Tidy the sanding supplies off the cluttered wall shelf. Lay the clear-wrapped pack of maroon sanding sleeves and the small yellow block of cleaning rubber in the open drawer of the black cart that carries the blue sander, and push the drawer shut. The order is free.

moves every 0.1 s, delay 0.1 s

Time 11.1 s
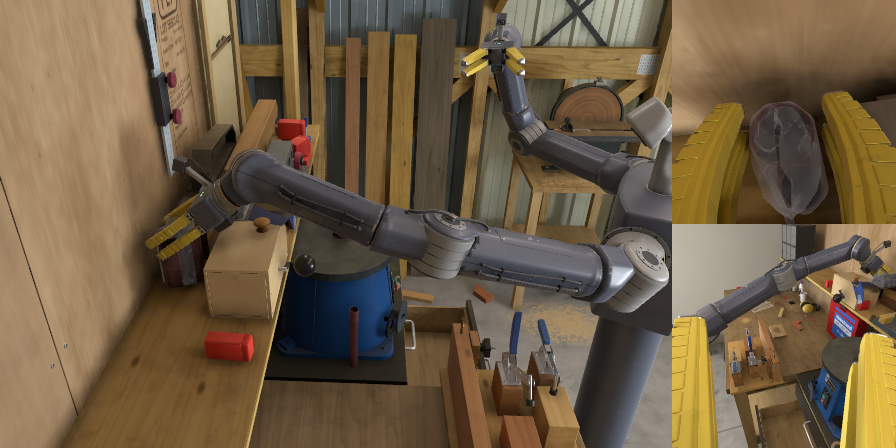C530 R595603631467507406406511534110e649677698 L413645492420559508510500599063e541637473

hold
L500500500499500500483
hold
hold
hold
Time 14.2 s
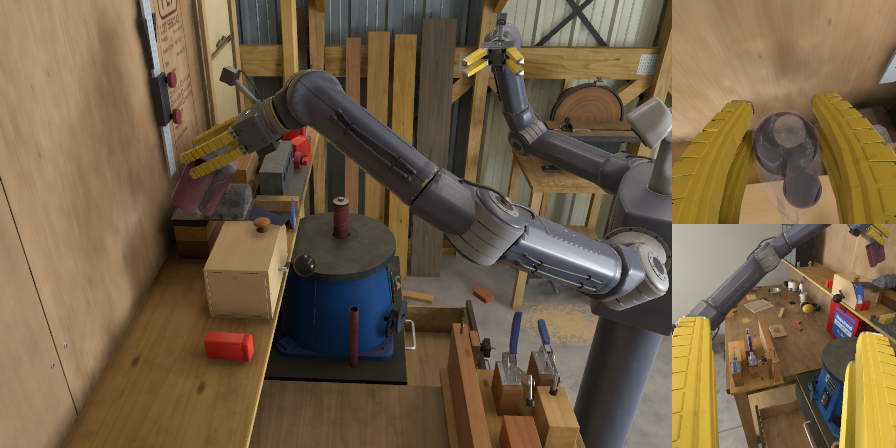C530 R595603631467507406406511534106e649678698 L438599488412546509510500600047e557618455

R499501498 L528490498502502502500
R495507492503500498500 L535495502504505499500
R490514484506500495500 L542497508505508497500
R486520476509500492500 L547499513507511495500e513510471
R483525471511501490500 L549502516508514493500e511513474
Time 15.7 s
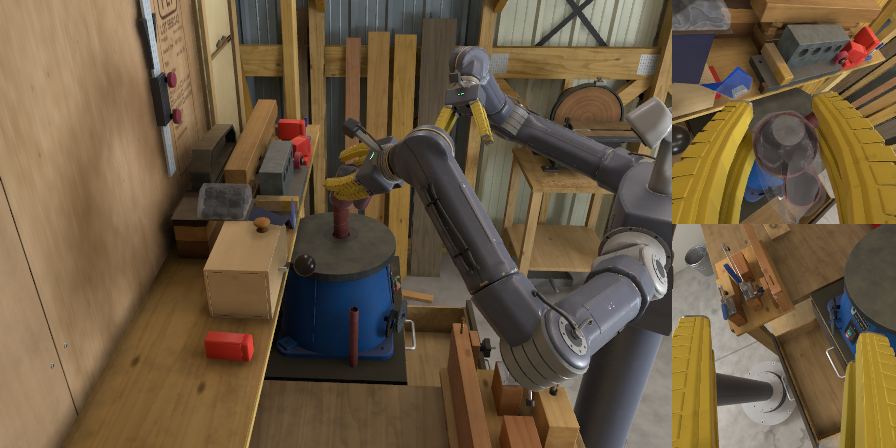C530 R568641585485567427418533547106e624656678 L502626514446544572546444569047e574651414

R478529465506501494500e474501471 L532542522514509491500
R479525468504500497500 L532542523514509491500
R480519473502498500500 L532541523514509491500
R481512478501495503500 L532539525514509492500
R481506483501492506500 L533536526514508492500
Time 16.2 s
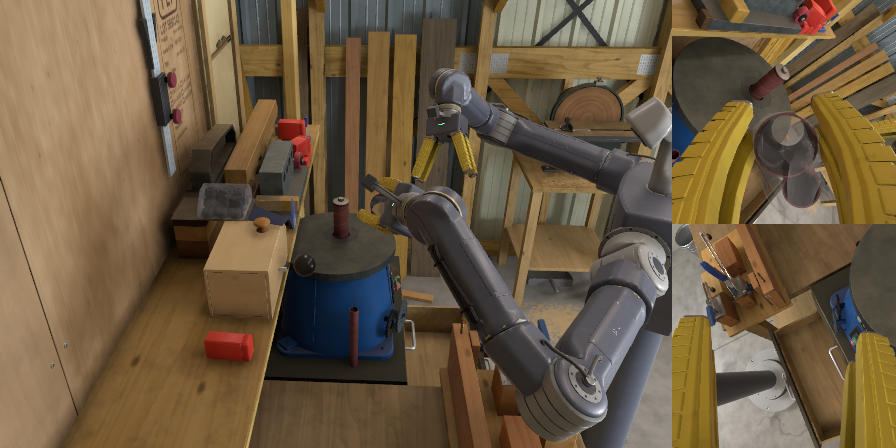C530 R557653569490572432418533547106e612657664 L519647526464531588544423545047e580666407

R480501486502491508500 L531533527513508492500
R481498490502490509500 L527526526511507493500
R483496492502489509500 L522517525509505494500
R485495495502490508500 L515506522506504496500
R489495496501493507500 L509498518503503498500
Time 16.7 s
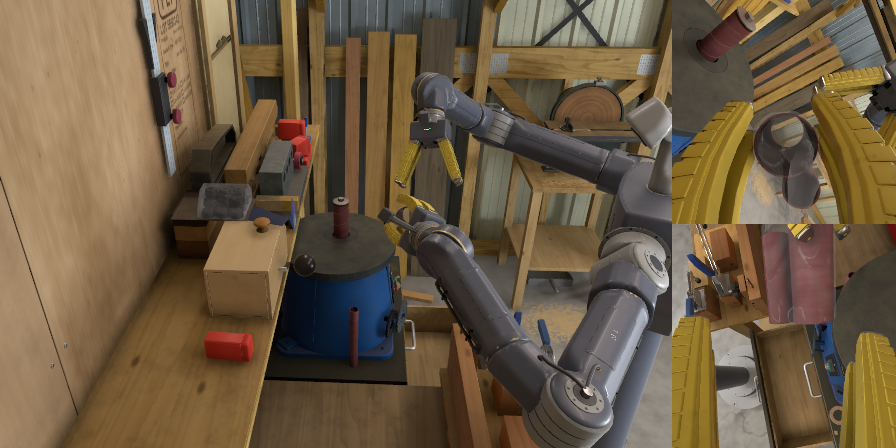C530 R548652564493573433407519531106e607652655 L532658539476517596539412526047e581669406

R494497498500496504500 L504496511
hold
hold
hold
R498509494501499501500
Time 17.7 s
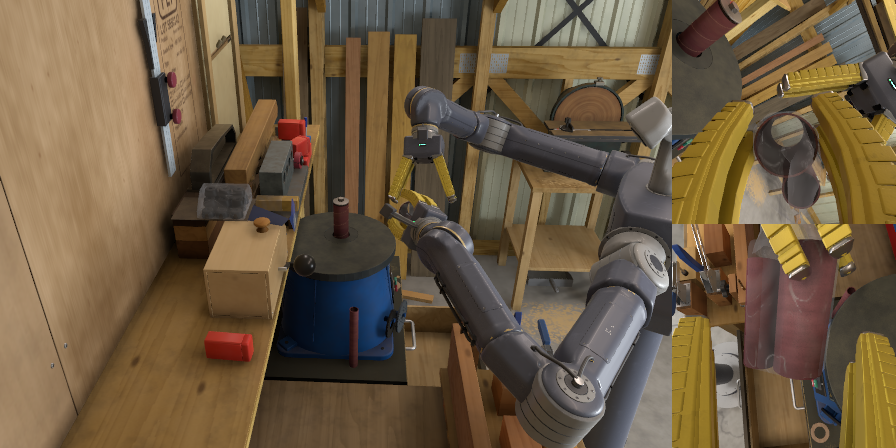C530 R545661555493574433404514525106e604657649 L533657542477517596539411525047e579667408

R499512489
R500510490
R500506494
hold
hold
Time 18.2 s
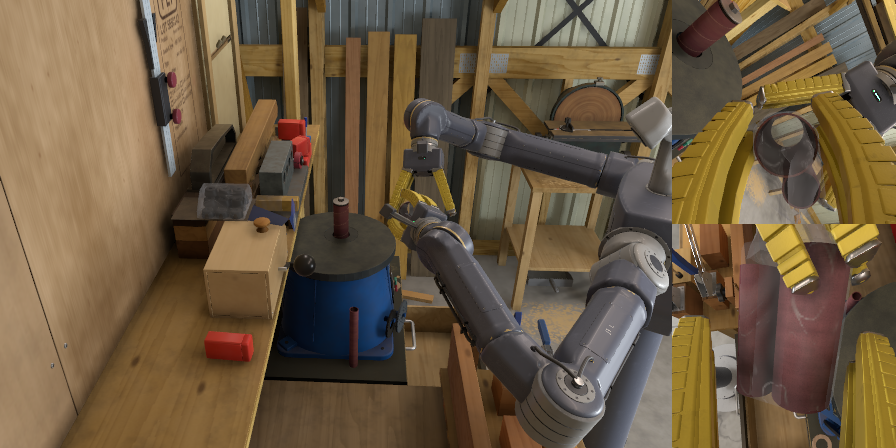C530 R545666551493574433404514525106e602660647 L533657542477517596539411525047e579667408

hold
R499500500500500500471
hold
R500500500
hold
hold
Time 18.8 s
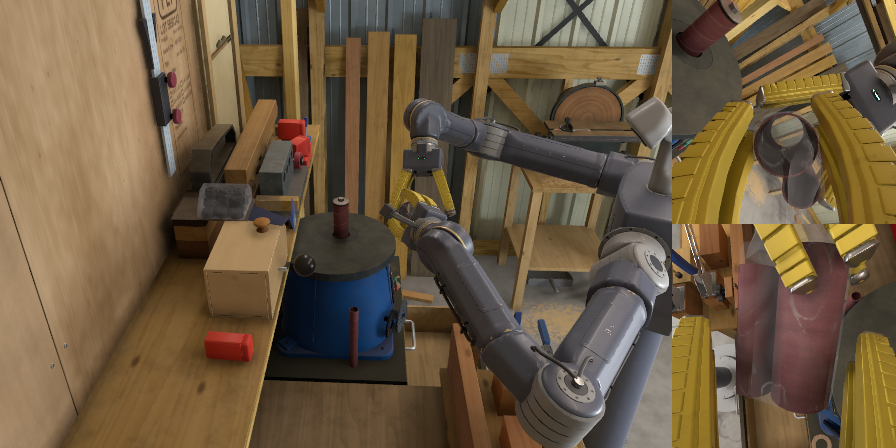C530 R545666551493574433404514525098e602659647 L533657542477517596539411525047e579667408

hold
hold
hold
hold
hold
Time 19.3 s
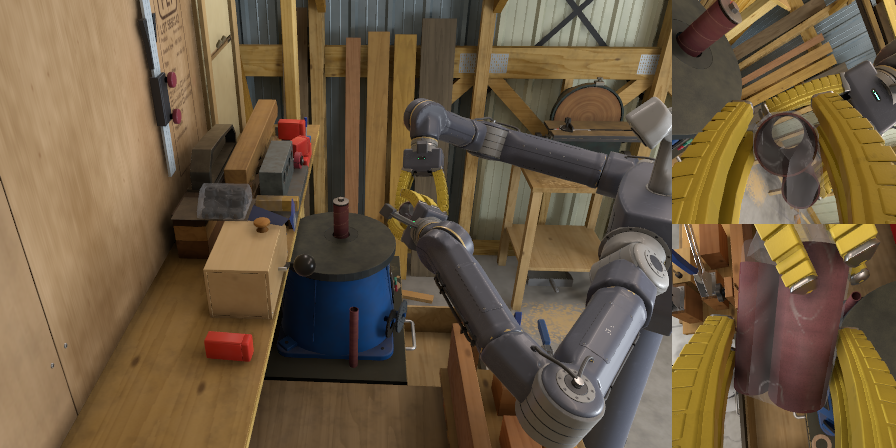C530 R545666551493574433404514525078e602659647 L533657542477517596539411525047e579667408

L500500500501500500533
hold
hold
hold
hold
hold
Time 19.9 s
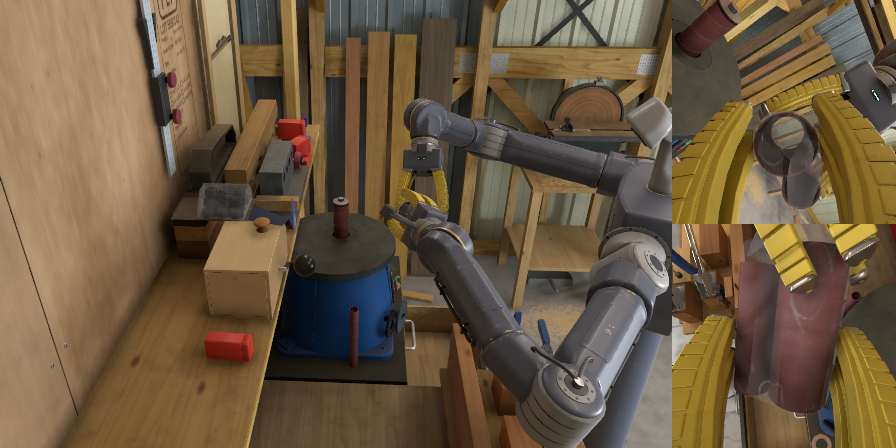C530 R545666551493574433404514525078e602659647 L533657542477516596539411524059e579667408

hold
hold
hold
hold
R502503507 L497496490499499500500
R505506514 L494493480498499500500
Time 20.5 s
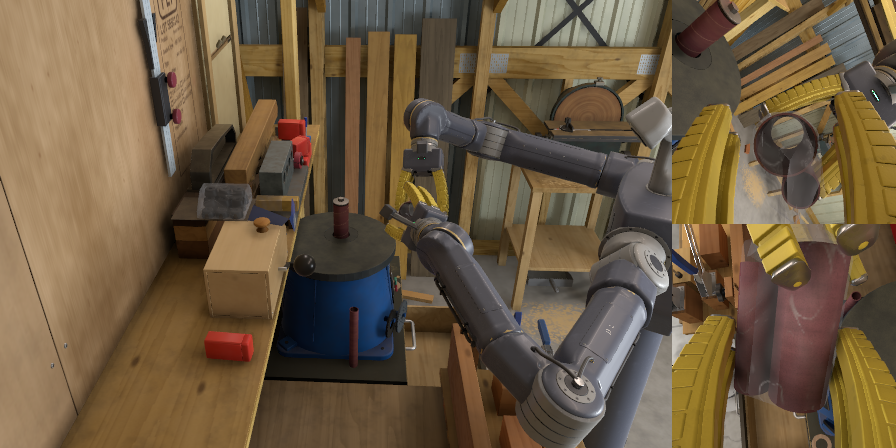C530 R545666551493574433404514525078e603660648 L533657542477516596539411524081e580668407

R507508520500500499500e507511516 L493492469496498500500
R507509521 L492493463494497501500
R506510520 L493495459490495502500
R507511519 L494498460487493502500
R508516518 L495502462485491502500
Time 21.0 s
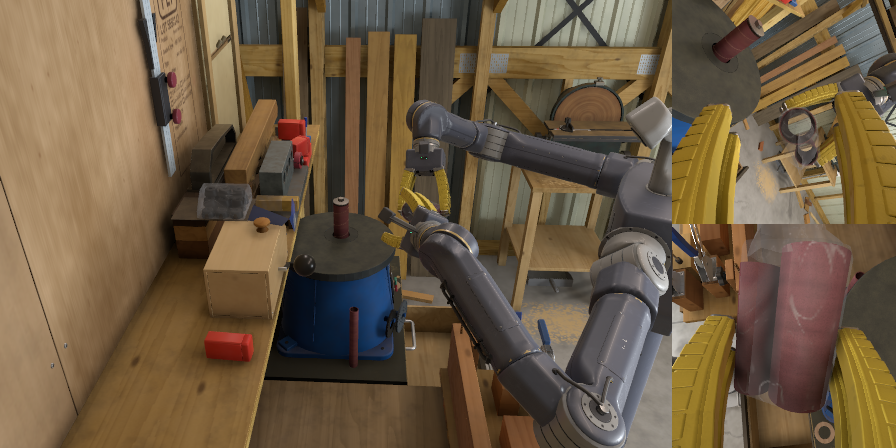C530 R548670562493574433404514525078e607665657 L530654524471527592538415537081e588675402

R510523518 L495504465483491502500
R512531520501499500500 L493503472482491502500
R513538523 L489500478482491502500
R514543525 L485498486482492502500
R516545525501499500500 L482497492481492502500
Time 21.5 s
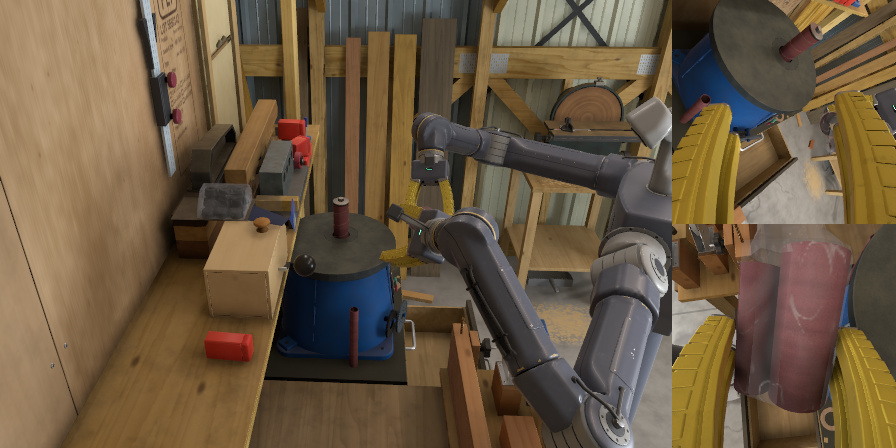C530 R554686572493574433404514525078e615678669 L526655508456550574533432565081e586672402

R516545525 L480495501482493501500
R516546524501499500500 L478493508484494501500
R515547524501499500500e524531519 L472492519483494500500
R515546524e525530517 L467492529482493499500
R515547524501500500500e526528517 L464493538483493498500e462444551
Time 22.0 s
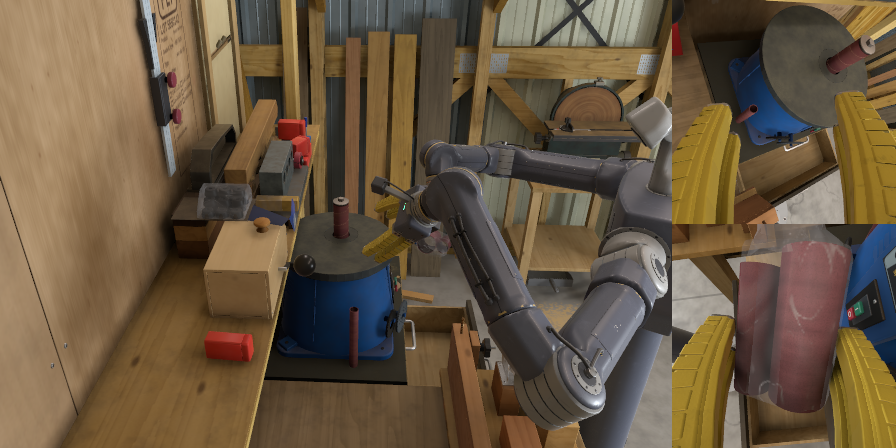C530 R562711585494575434404513524078e628694681 L513652512449570550525456586081e572650416

R516547523502500500500e527525515 L463493542484494498500e465447557
R516546522502499500500 L464494543485494497500e469451562
R515547523502499500500 L465494544485494497500e473454566
R514547523502499500500 L466494545486495498500e477460569
R513547521502499500500 L467495545487495498500e481465571
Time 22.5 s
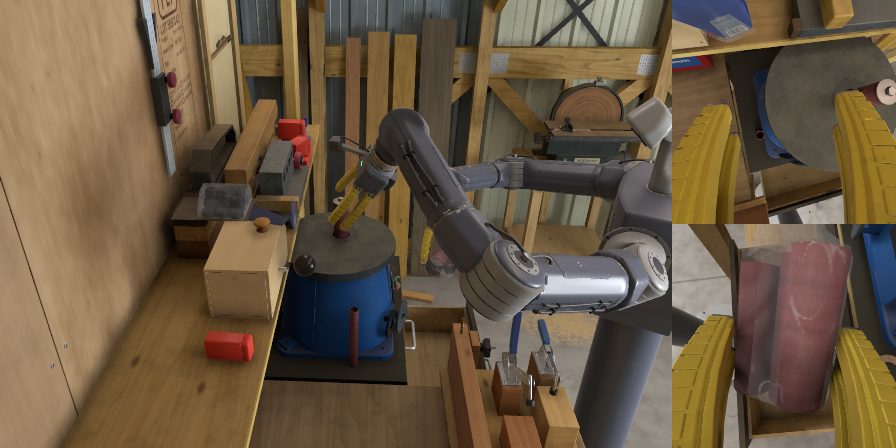C530 R570736598494577436403512523078e642707688 L494648533450583523513481597081e556625449

R513548520503500501500 L469496542489495498500e485471570
R512549520504500501500 L472496539490496498500e489478567
R510548518504499500500 L477496532492497498500
R507545515505499500500 L482497526494498499500
R503540510507500501500 L490499515497499500500
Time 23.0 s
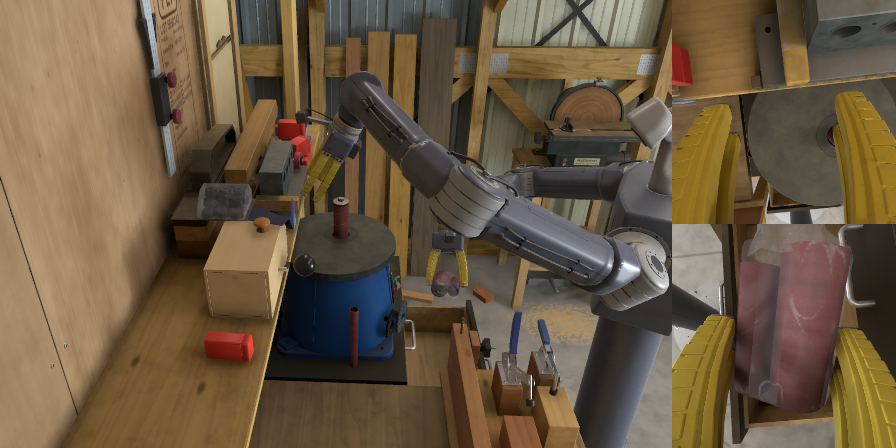C530 R576762608495580441403510522078e652716690 L480646553454589504506498600081e551614481

R500536505508500501500
R496536501510500501500 L499500499500500501500
R494540499512499501500
R493545500513499501500
R494548500512500501500
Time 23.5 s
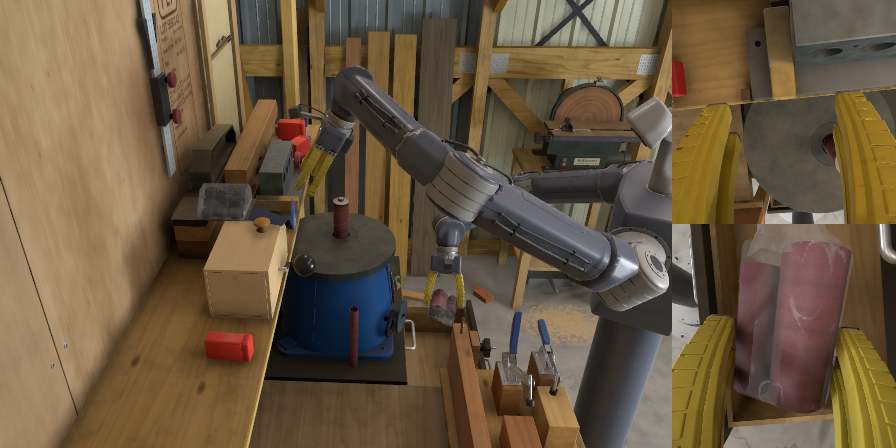C530 R575783610494589455403504522078e648721685 L478646555454589502505500600081e551614483

R496551500509500501500
R498552500505500501500
R499549500503500501500
R500545500502500501500
R500538500
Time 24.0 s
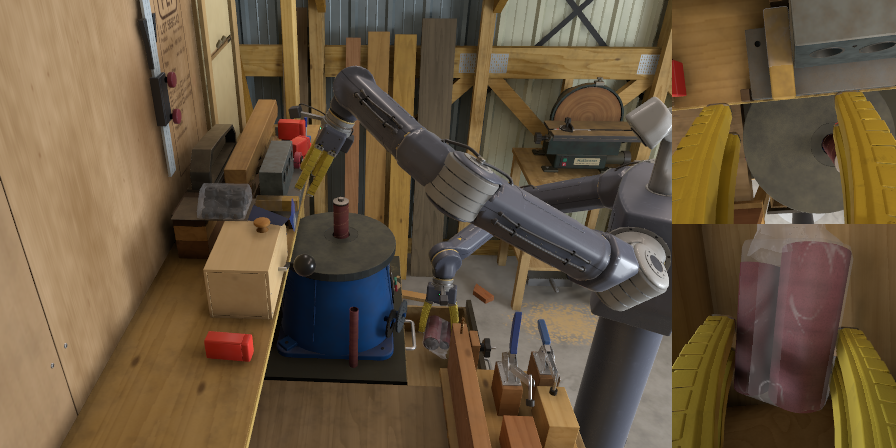C530 R573810610493594466402501522078e646731676 L478646555453588502505500600081e551614483

R500531501
R500523500
R500517500
R500514500
R500512500e503509494
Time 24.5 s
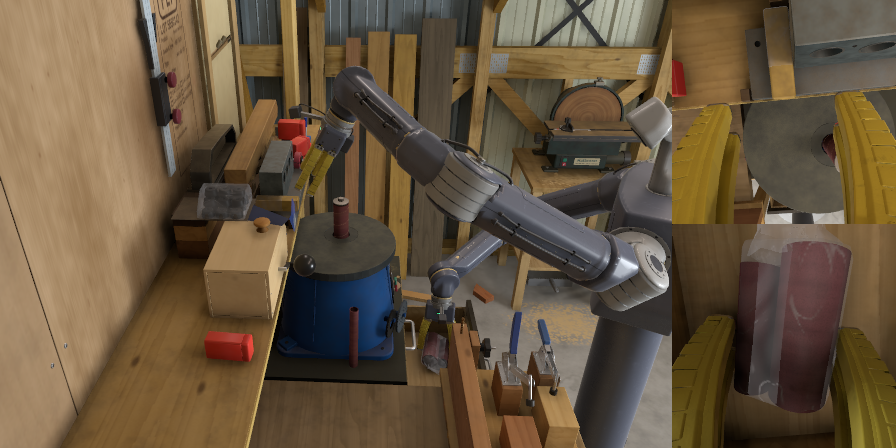C530 R573823610493594466402500522078e646737672 L478646555453588502505500600081e551614483

R500507500
hold
hold
hold
R500502500500500500515
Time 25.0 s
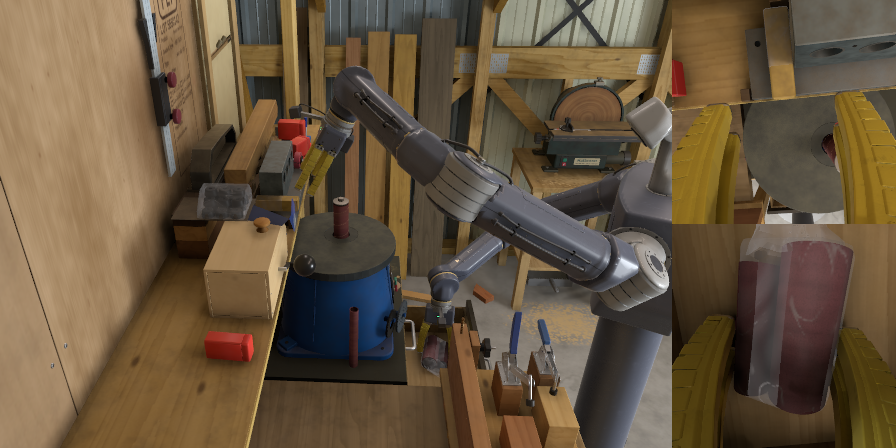C530 R573826610493594466402500522078e647739671 L478646555453588502505500600081e551614483

hold
hold
hold
R500501500
hold
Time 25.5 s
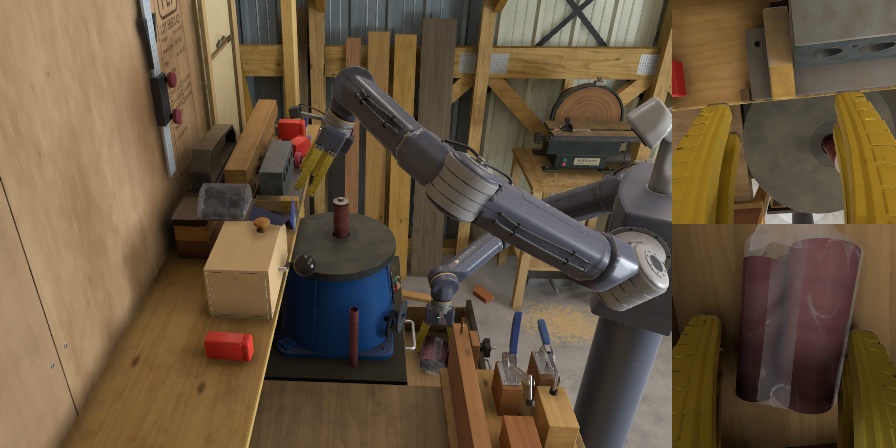C530 R573826610493594466402500522095e647739671 L478646555453588502505500600081e551614483

hold
hold
hold
L494510500500500500463
L488519499
L485524499
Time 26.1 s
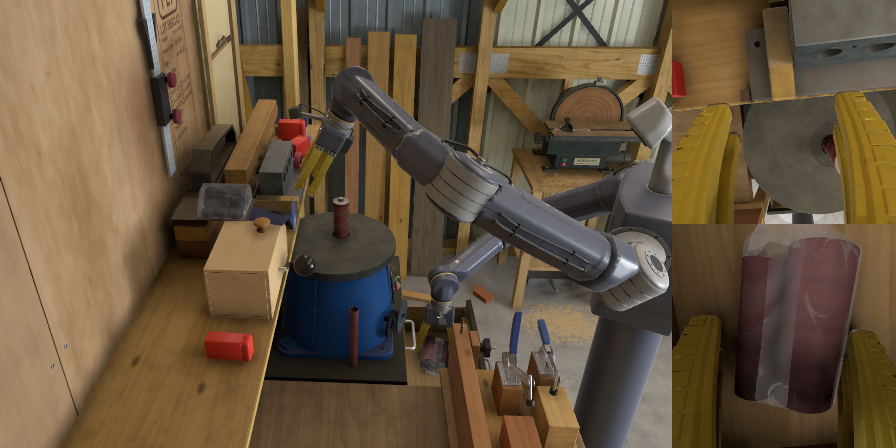C530 R573826610493594466402500522095e647739671 L477648555454589502505500600081e549616483

L487522500
L490519501e492514501
L492517500
L493514500
L494511501
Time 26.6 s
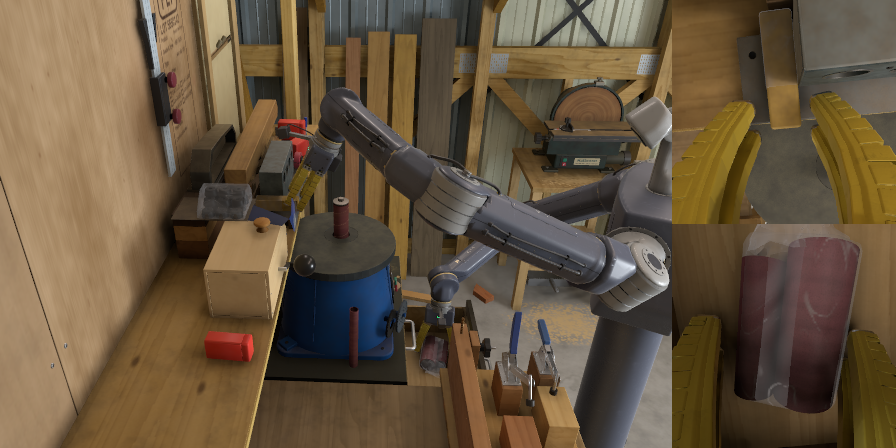C530 R573826610493594466402500522095e647739671 L471659555454589502505500600045e546622483

L496507501
hold
hold
hold
L500501500500499500460
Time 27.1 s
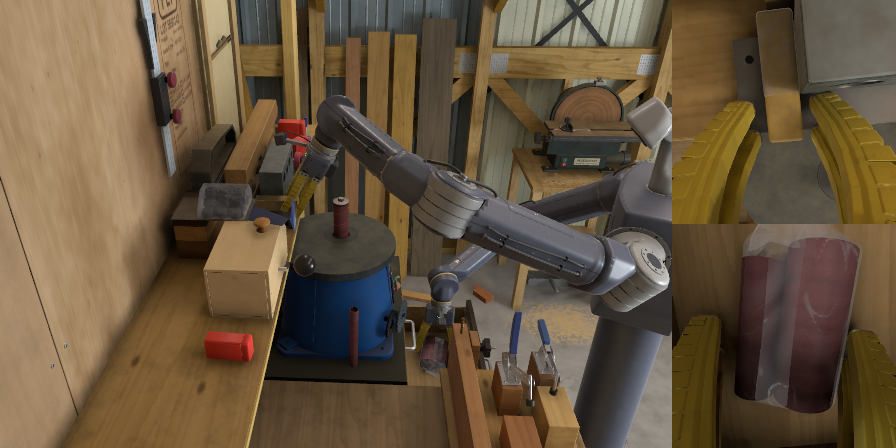C530 R573826610493594466402500522095e647739671 L470661555454589502505500600044e545623484

L500500500500499500460
L500500500500500500460
L499500500500500500460
L500500500500500500467
hold
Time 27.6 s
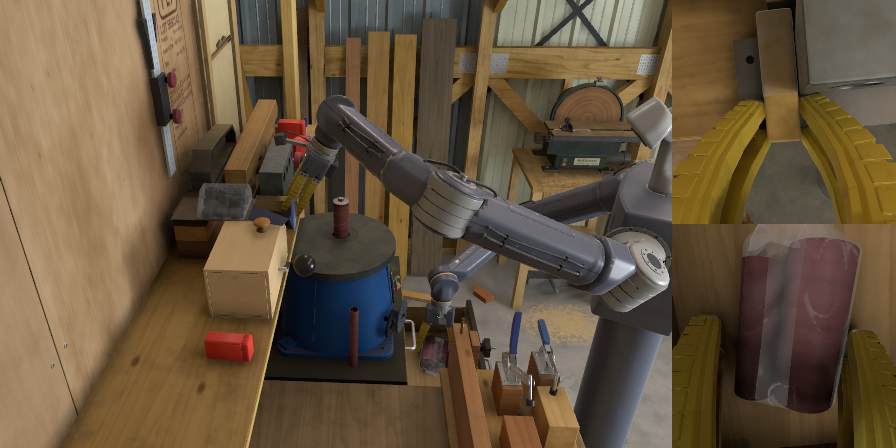C530 R573826610493594466402500522095e647739671 L469661555454589502505500600025e545623484

hold
L500501500
hold
hold
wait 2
R500489500 L501493500
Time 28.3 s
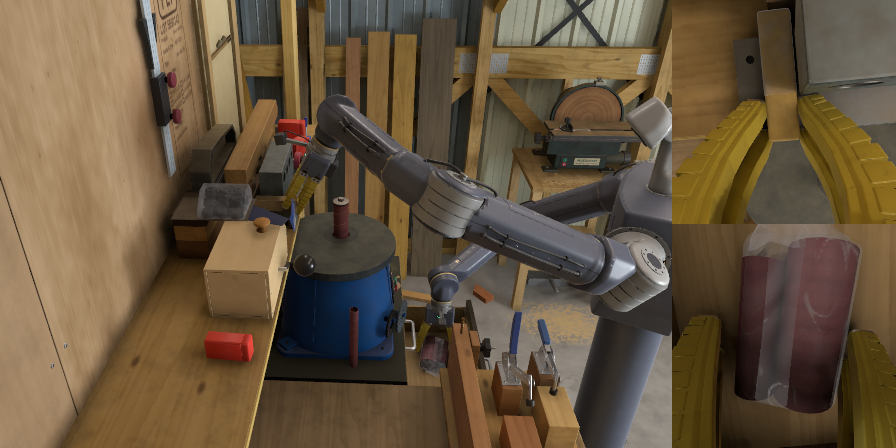C530 R573826610493594466402500522095e647739671 L470661555454589502505500600022e545623484

R500478500 L503485499
R500472500 L507478498
R501472500 L511476498500501500500
R500473500499499501500 L517481497e507491492
R499475499498499502500 L524487496e506493486
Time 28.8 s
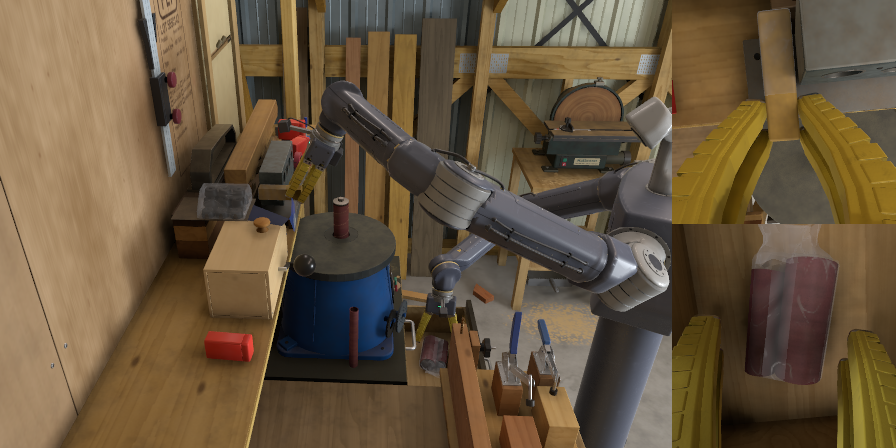C530 R573813610492594466402499522095e647732676 L474651554454589502506500600021e549617483

R498473498496498504500 L531492495e508493482
R497466497493497506500 L537495496e509492480
R497458497490496509500 L540497496e509493481
R496452496488495511500 L539498497501500499500
R497448496487494512500 L538498497504499497500
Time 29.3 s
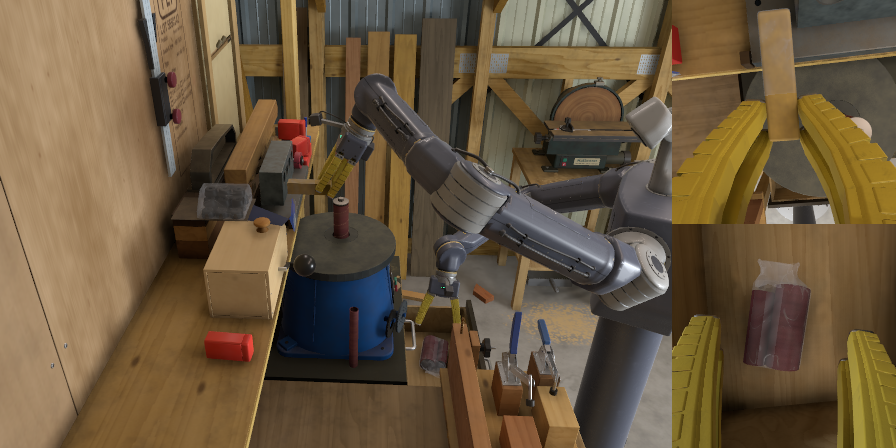C530 R572793608482587453402489517095e653728684 L493649552453588503506500600021e553614472

R496446495487494513500 L537498497507498494500
R495445495487494513500 L534498498511498492500
R496445495486494513500 L531497499513498491500e499515477
R496445495486494513500 L529497499515497490500
R496446495486494513500 L527497499516497488500
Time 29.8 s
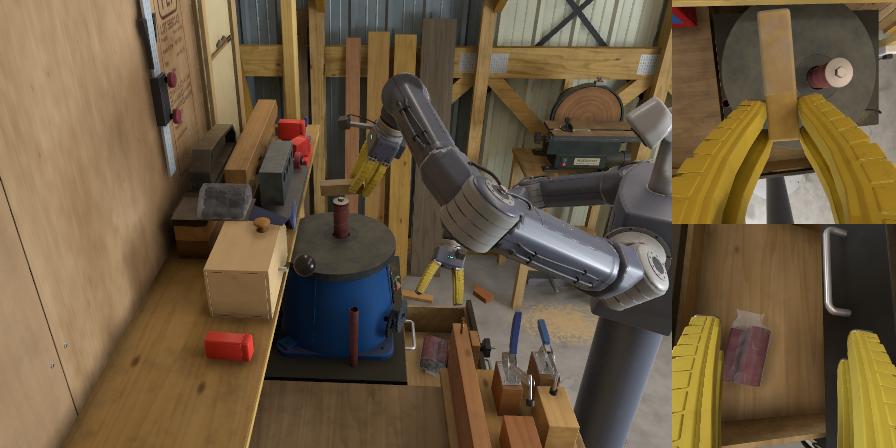C530 R570764606470567432406469511095e661724691 L511647551464591519500480598021e554618460

R495446495486494513500 L525497499517497488500
R495445495486494513500 L523497500517497489500
R494444495486495513500 L522496500517497489500
R494444496485495512500 L521496500517497489500e503519476
R494445495485495512500 L520497500517498489500e506516476
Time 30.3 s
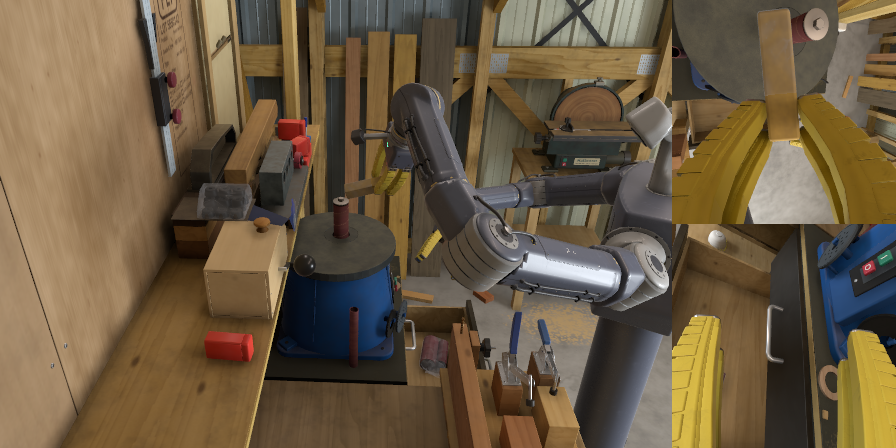C530 R568734604465541416414451512095e664725691 L524646551480587545488452587022e555628448

R494444495485496513500 L521496501517498488500e508514475
R493444494484496512500 L521496502516497488500e508514477
R492444495484496512500 L522497503516497488500e508514478
R491445495483497511500 L522498504516498487500e508515479
R491445495483498511500 L523498505516498487500e509514480
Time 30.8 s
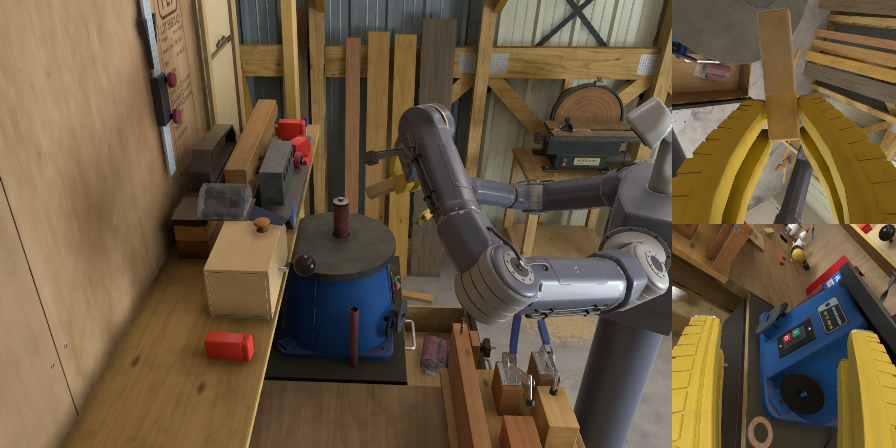C530 R564705601466509406424438522095e659729686 L535644552494573568472434569022e559636436

R491446495483498510500 L523499507515499486500e506515483
R491446495483498510500 L524500510514499486500e505514486
R491449496483498509500 L524502513513500485500e504511490
R493453497484498508500 L525504516512500484500e503508493
R494461498486499506500 L526506521511501483500e499505499
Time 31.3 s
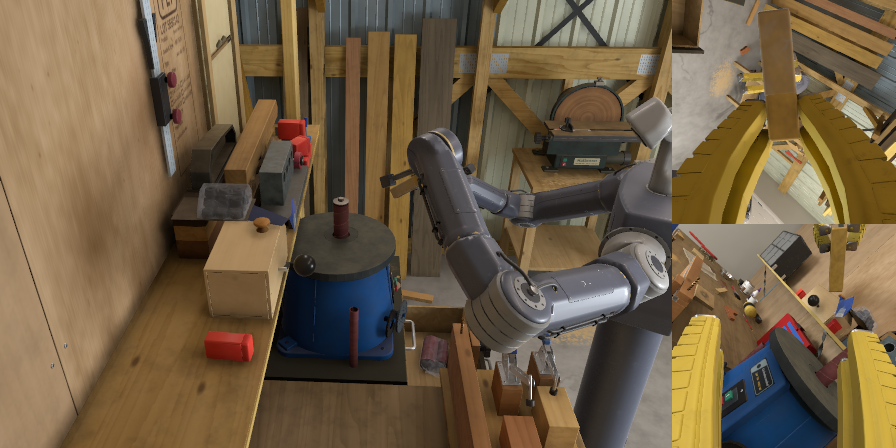C530 R560677599471477407434435537095e648735676 L548645558509554583453429552022e562641430

R496469498489499505500 L526508525510502483500e496502504
R498483499 L524509529509502486500e493498510
R499494500497500501500 L522511532507501488500e491493515
L518511531505501492500e491489518
L512510526503501496500
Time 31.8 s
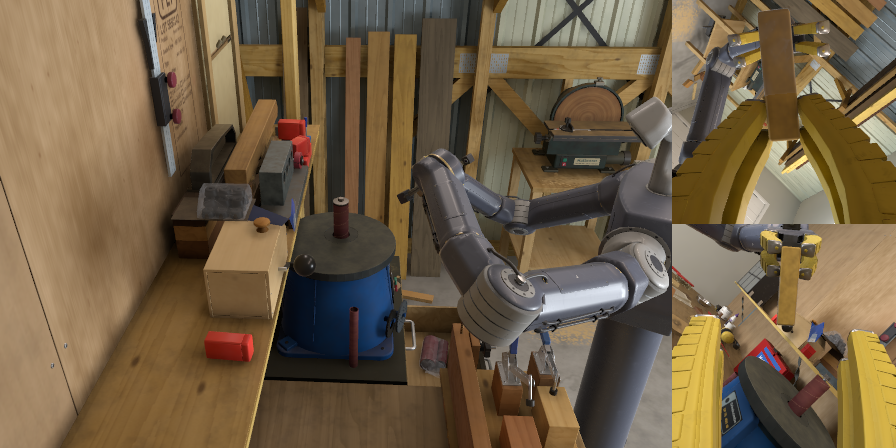C530 R559669598473466410437436543095e644737671 L561650573523538589437435544022e558639435

L505506516
hold
L500500500
hold
R499500498501500500461
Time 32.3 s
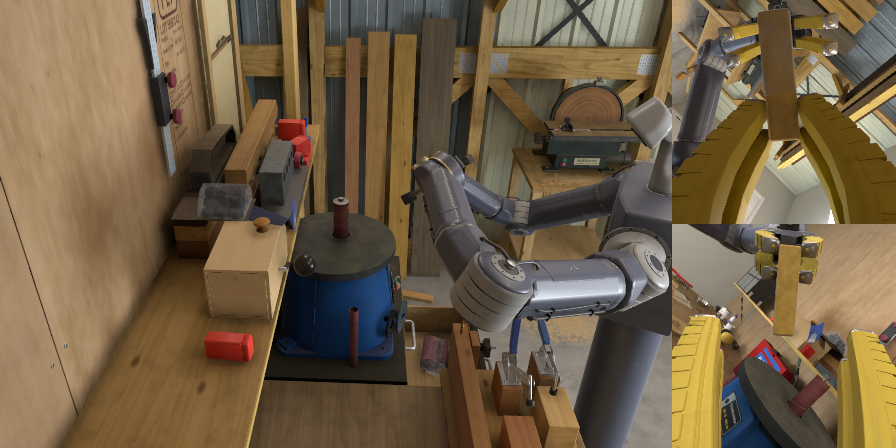C530 R559669598473466410437436543095e644737671 L562651577523537590437435543022e557637438

R496497489
R493494479
R492492474500500501500
R493491476
R494493480
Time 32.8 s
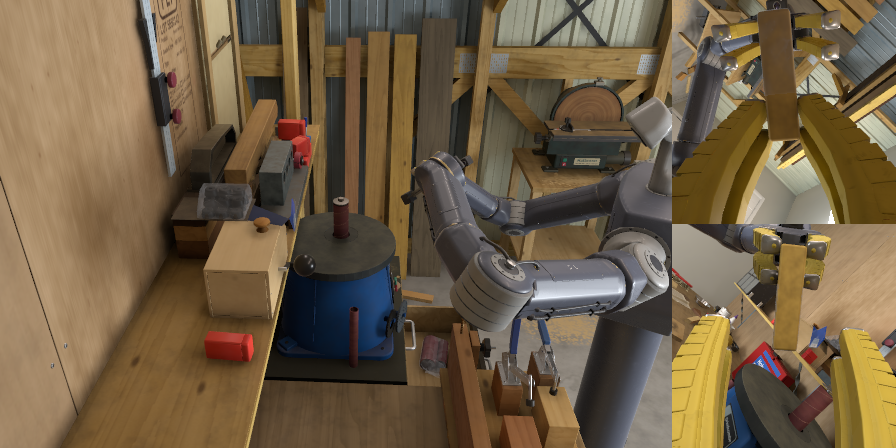C530 R556666589473466410437435543072e638735667 L562651577523537590437435543022e557637439

R495494483
R495494485
R496495487
R498497492
hold
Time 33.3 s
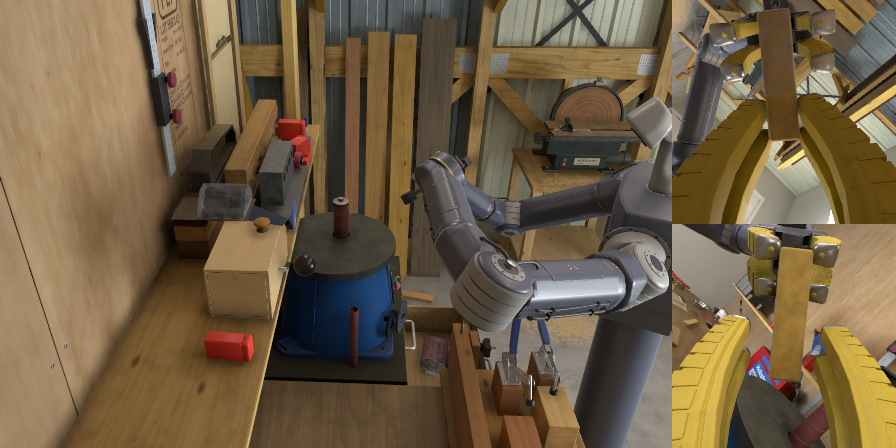C530 R554663581473466410437435543057e633733663 L562651577523537590437435543022e557637439

hold
hold
R500500500500500500460
R500500500500500500460
R500500500500500500460
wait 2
R500500500500500500460
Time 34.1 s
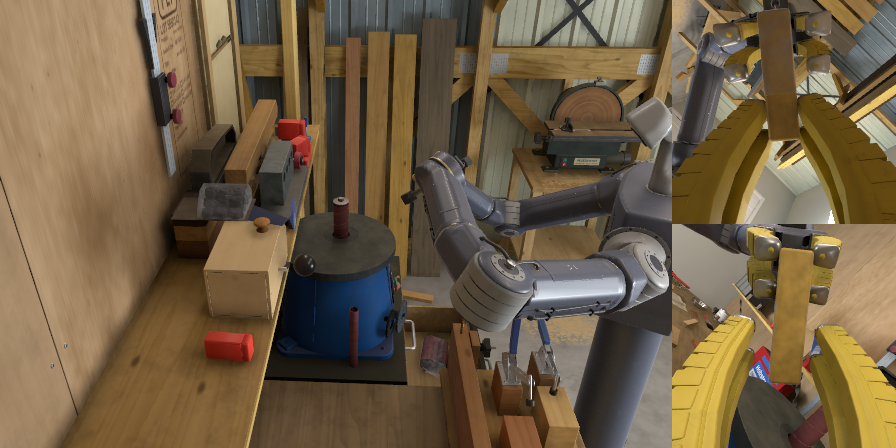C530 R554663581473466410437435543044e633733664 L562651577523537590437435543022e557637439

R500500500500500500462
hold
hold
hold
hold
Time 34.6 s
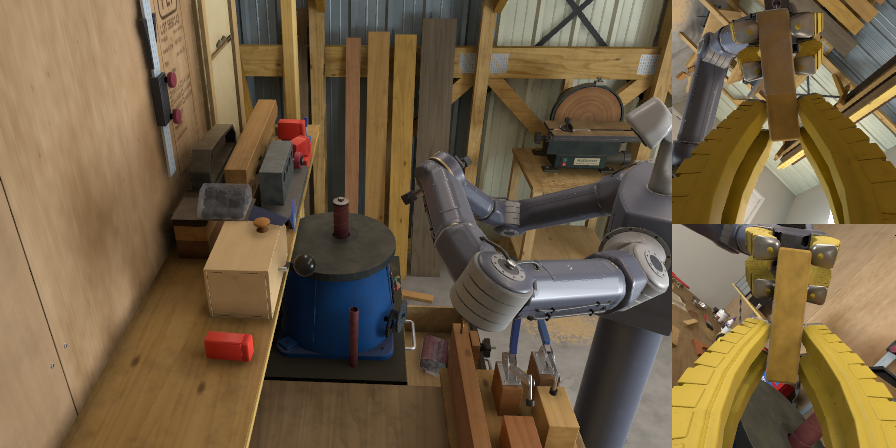C530 R554663582473466410437435543022e633733664 L562651577523537590437436543021e557637438

hold
hold
L500500501500500500534
hold
hold
hold
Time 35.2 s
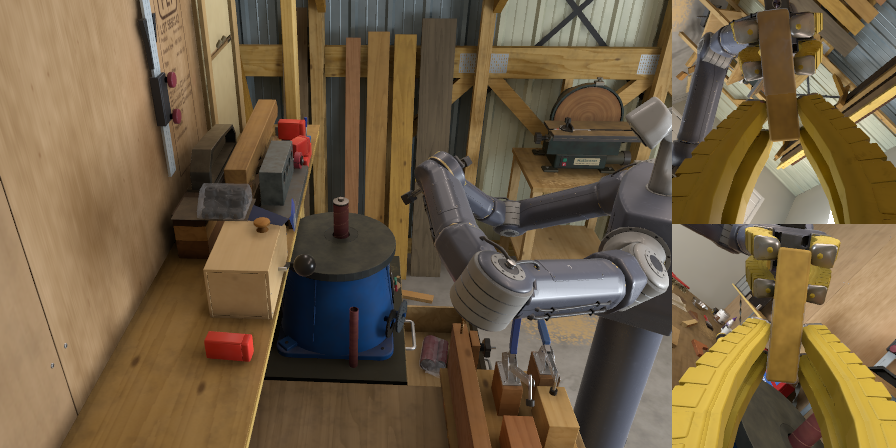C530 R554663582473466410437435543021e633733664 L562651577523538590437436543021e557637439

hold
hold
hold
hold
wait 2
R502504507 L495496490499499502500
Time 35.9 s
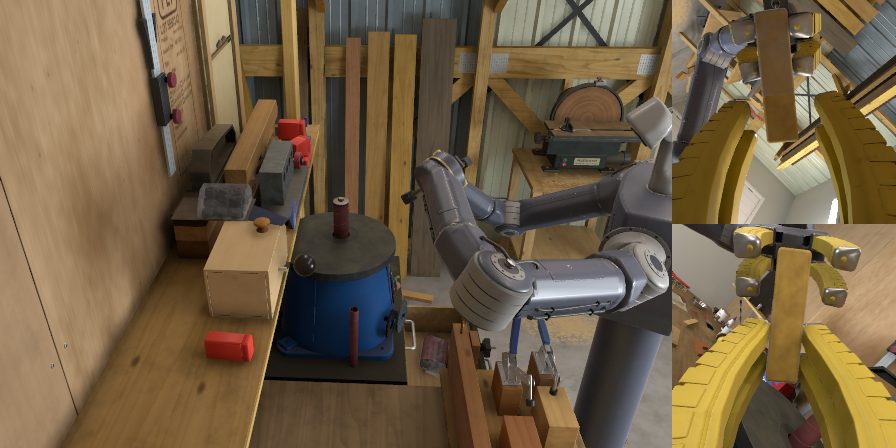C530 R554663581473466410437435543022e633733664 L562651577523537590437436543052e557637439

R504508514501500499500 L490492479498499503500
R506512518502499499500 L486489472497499506500
R507516520504499498500 L482489471496499508500
R508524524506499497500 L480490473494499510500e511501486
R510531527509499496500 L479492477493499512500
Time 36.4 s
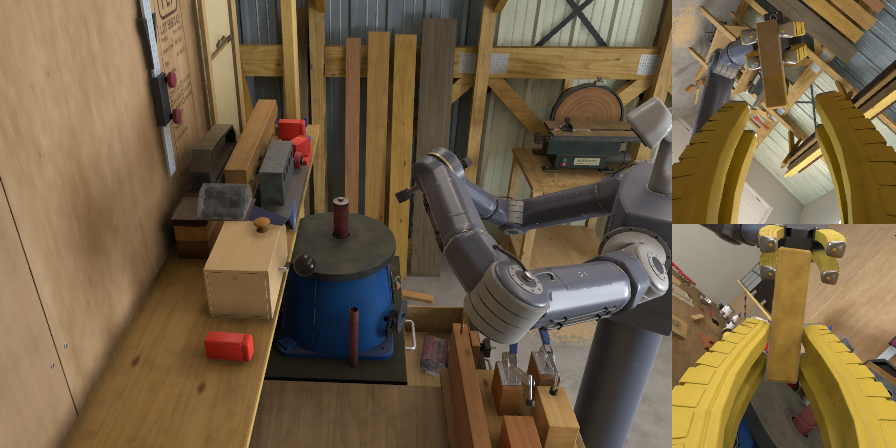C530 R556669590473471408436435540022e641734670 L556647565518544588442432545052e563638430

R511539530513499494500 L477494480491499514500
R512545530515499493500 L475495482490499515500
R512547528517499492500 L475496485488500515500
R511548526518499492500 L475498487487500515500
R510547524519499492500 L476499491486501514500
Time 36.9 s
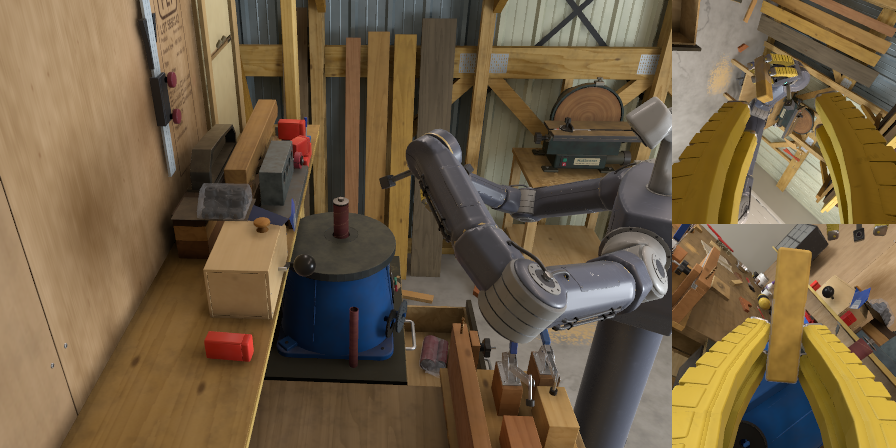C530 R562691605472498404428435523022e655727685 L543644555504561579460429557052e566631430

R510548523518499492500 L477500493485501514500e499478515
R509548521518499491500 L477501495485502513500
R509548520518499491500 L477502496485502512500
R509548517519499491500 L478502498485502512500
R510550514519498491500 L478503499484502512500
